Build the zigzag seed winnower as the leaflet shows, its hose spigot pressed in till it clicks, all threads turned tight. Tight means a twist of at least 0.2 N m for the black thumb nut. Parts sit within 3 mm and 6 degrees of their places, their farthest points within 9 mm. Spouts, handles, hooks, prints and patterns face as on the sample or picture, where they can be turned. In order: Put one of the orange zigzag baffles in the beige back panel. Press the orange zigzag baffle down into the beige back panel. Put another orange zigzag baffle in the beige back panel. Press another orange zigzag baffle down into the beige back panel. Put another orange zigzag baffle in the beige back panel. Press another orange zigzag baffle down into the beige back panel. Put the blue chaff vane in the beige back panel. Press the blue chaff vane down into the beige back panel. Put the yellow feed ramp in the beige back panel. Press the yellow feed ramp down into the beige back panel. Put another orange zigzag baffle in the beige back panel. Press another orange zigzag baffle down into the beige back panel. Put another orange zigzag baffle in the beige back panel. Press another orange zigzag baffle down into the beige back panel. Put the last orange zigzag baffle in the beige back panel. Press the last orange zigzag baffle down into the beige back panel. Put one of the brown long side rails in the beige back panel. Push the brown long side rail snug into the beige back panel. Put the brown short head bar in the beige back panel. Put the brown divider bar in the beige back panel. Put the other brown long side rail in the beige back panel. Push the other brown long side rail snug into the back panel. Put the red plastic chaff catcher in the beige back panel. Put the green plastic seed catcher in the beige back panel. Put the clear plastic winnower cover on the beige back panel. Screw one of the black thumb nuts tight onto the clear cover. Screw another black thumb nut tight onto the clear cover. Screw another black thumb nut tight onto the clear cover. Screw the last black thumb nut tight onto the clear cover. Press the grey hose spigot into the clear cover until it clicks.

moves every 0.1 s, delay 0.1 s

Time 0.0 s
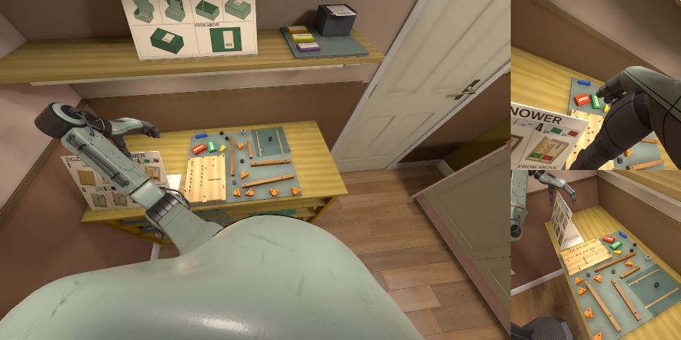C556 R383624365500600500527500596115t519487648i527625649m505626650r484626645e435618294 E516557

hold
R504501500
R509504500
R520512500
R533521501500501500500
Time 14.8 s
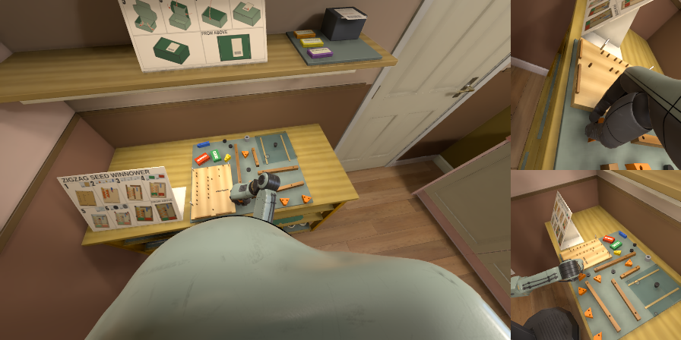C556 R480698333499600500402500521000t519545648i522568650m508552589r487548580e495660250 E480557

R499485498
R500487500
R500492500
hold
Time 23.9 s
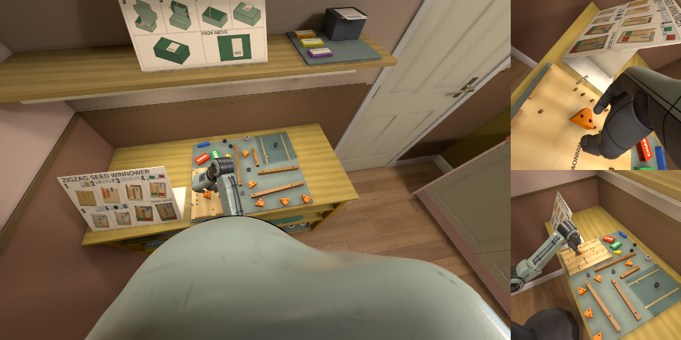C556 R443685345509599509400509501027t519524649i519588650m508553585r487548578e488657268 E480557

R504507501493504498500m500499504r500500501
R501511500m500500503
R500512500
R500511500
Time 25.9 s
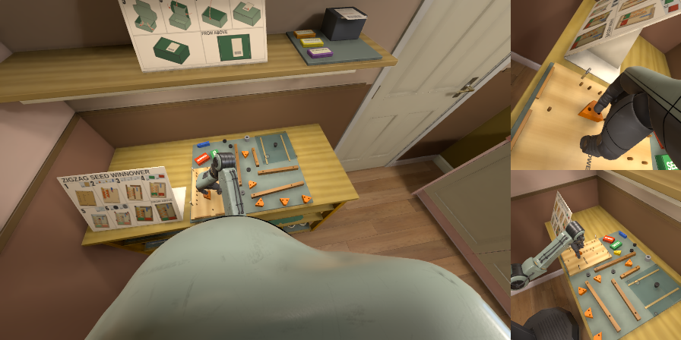C556 R444688345512599499401512506032t519522649i519594651m508552589r487548579e487656270 E480557

R518489507500508501500i500498500
R530493512500514502500
R540498516501520503500
R548500518501524503500
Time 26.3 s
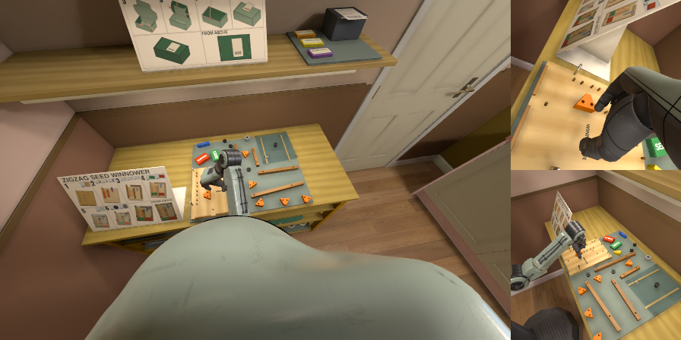C556 R454684349509600498403509522033t519520649i519593650m508552589r487548579e491657269 E480557

R552500519501525503500
R552501521502526503500
R551503520502526502500
R547510518502523501500
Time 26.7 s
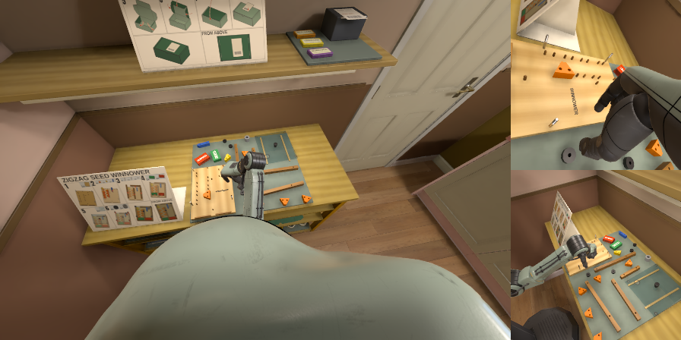C556 R476685357502600497418503557033t519520649i519593650m508552589r487548579e496658266 E480557

R541516516503520501500
R529517512502515500500
R517513507502509500500
R508508503501504499500
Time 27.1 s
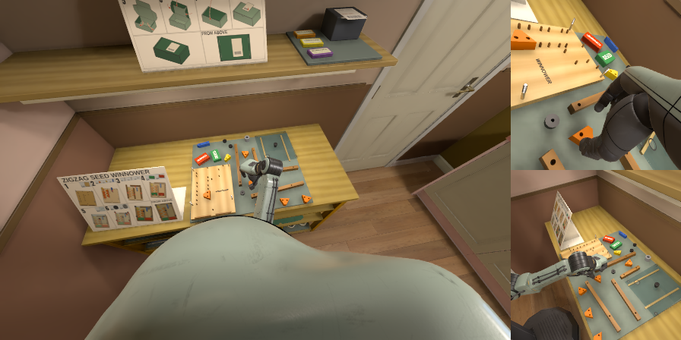C556 R492690363499600499436500577033t519520649i519593650m508552589r487548579e498658263 E480557

hold
hold
hold
R499507500t500503500i500496500
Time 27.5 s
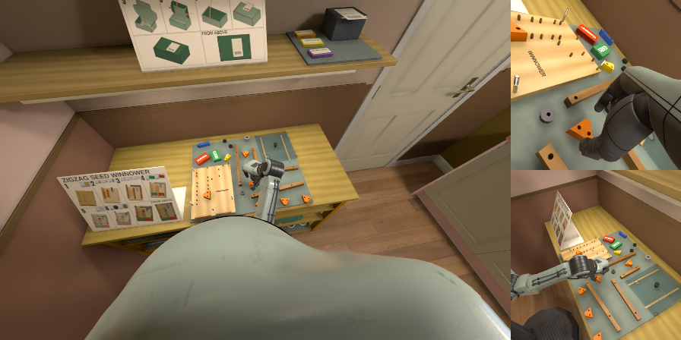C556 R493692364500600500438500578033t519520649i519593650m508552589r487548579e498658263 E480557

R499514501t500505500i500494500
R499516500i500494500
R500514500t500504500i500494500
R500510500t500503500i501494500
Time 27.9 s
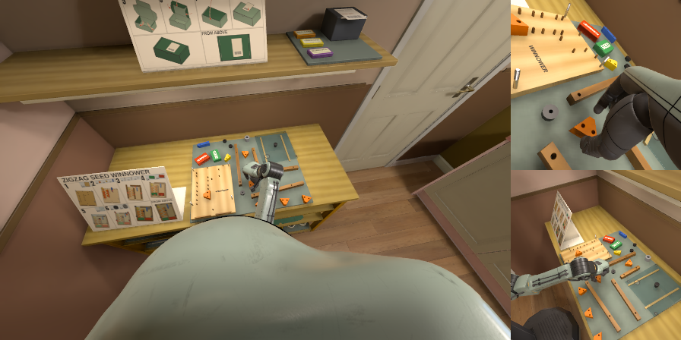C556 R493697364500600500438500578026t519525649i519587650m508552589r487548579e497658261 E480557

R500506500t500503500i501493500
R500503500t500504500i501493500
Rt500504500i500494500
Rt500504500i501494500
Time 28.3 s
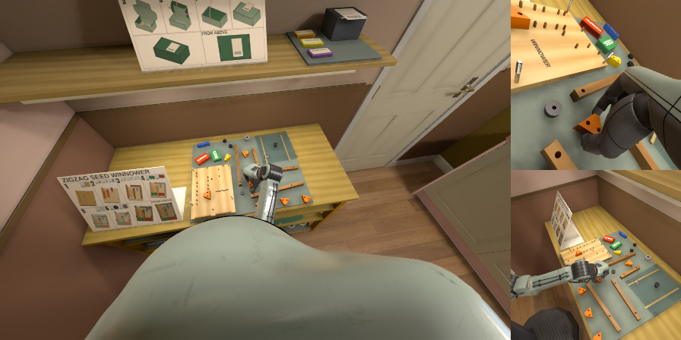C556 R493700364500600500438500578019t519528649i520580650m508552589r487548579e497658261 E480557

Rt500502500i500496499
Rt500507498i501492497m500500497r500501498
Rt501512497i502488496m500499496r500500496
R500499500t501513497i502488497
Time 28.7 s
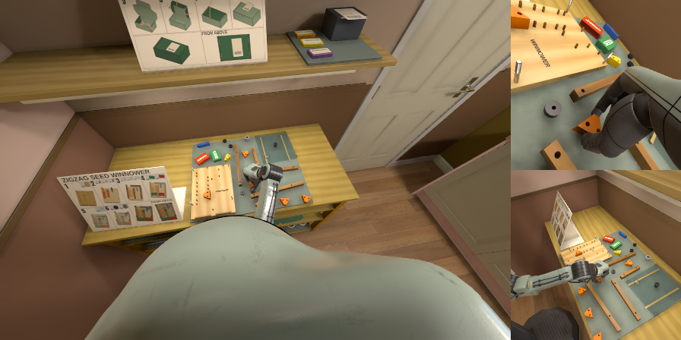C556 R493700364500600500438500578017t519529648i521577650m508552587r487549577e497658261 E480557

R499493500500499500500t502514497i502488497m500500496r500500497
R496486499500498500500t501513497m500500496r500500497
R486476498500493500500m500500496r500500497
R473470498500486500500m500500496r500501497
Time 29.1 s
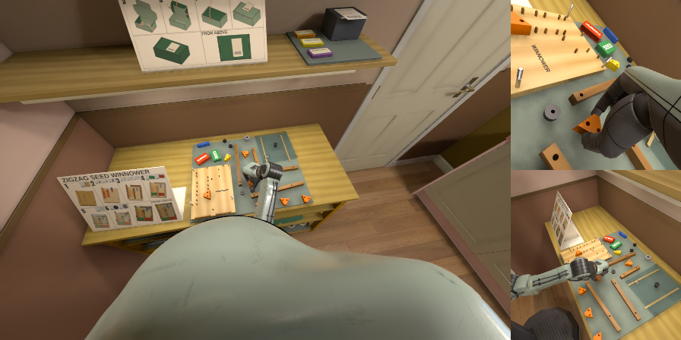C556 R490694363500600500434500575016t519529648i521577650m509552582r487548573e497658263 E480557

R458476496500478500500m500500496r500501497
R445487494500472501500
R439495494500469501500m500501497r500501497
R438499493499468501500
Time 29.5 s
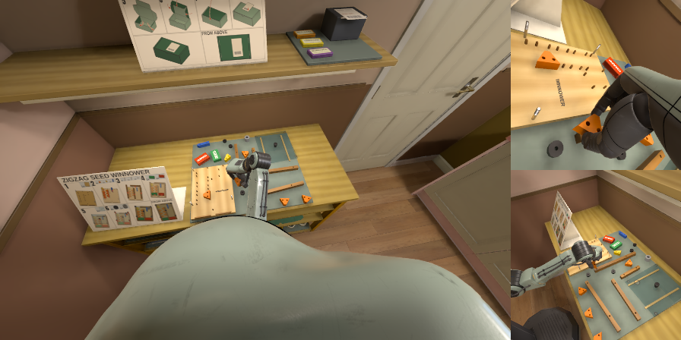C556 R468687362500600501410500544016t519529648i521577650m509552578r487550570e494656271 E480557

R437500493499468501500
R438500493500469501500m500501499r500501498
R444500494500472501500
R453499495499476501500
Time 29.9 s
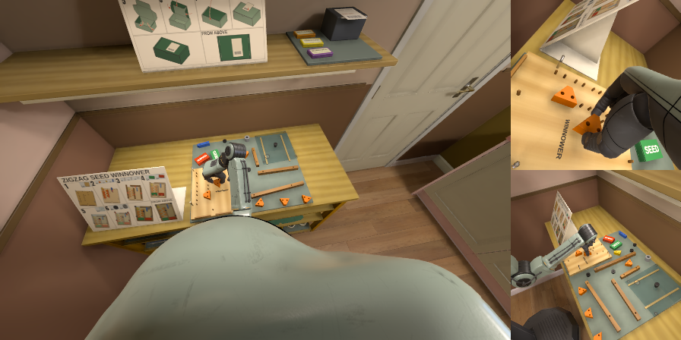C556 R442687359500600501400500500017t519530648i521577650m509554576r487551567e487652282 E480557

R469499496499484501500
R484500498500492501500
R494500499500497501500
hold
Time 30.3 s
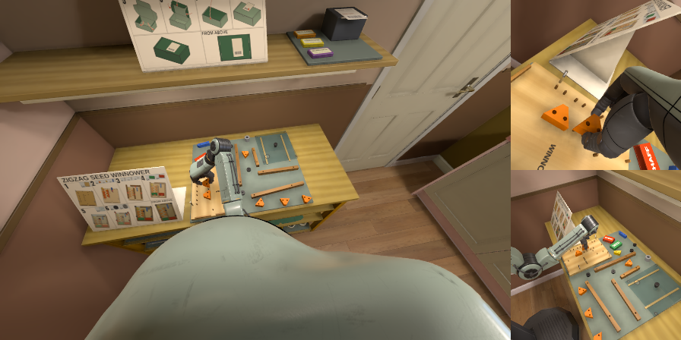C556 R433687358500600500401500484017t519530648i521577650m509554576r487551567e483650287 E480557

hold
hold
R499502500500501500500
R499505501500502499500
R499508501500502499500
